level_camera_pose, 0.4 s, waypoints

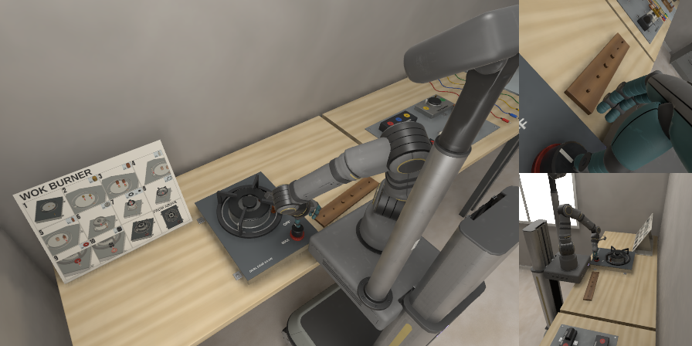R 138 837 632, 0 100 0, 79 0 62, 47, tips 12 9 105, 20 69 105, 6 69 105. Base. Camera 938, 0 71 71, 100 1 0
R534709408500600500579500562047t500500500i500500500m500500500 B500500500

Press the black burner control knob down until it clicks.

R534712408500600500579500562047i500499500
